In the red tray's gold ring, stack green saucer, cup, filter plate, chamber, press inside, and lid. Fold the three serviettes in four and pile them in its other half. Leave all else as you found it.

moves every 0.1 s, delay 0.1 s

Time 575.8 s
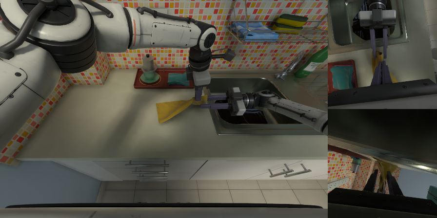C550 R543606349403519513490513401034e616560273 L538596346521597509500510400002e462516300 E500550

hold
R500500500500500500494
hold
R500500500500500500494
hold
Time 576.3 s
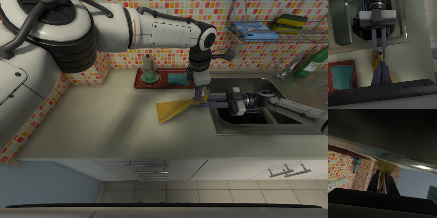C550 R543606349403519513490513401015e616560273 L538596346521597509500510400002e462516300 E500550

R500500500500500500494
hold
R500500500500500500497
hold
R500500500500500500497
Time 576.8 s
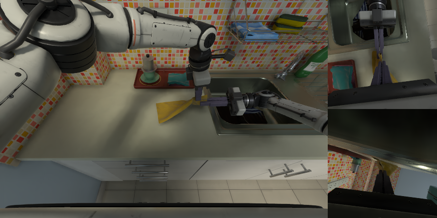C550 R543606349403519513490513401003e616560273 L538596346521597510500510400002e462516300 E500550

hold
hold
R501500500500500500504
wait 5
L500500500500500500522
hold
hold
hold
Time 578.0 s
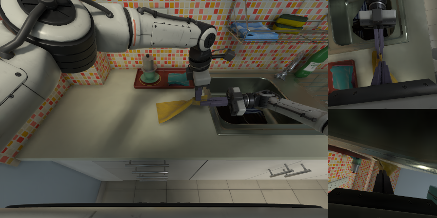C550 R543606349403519513490513401002e616560273 L538596346521597510500510400002e462516300 E500550

hold
hold
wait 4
L498496500
L495491500
R499498500e501495501 L491484500500500499500
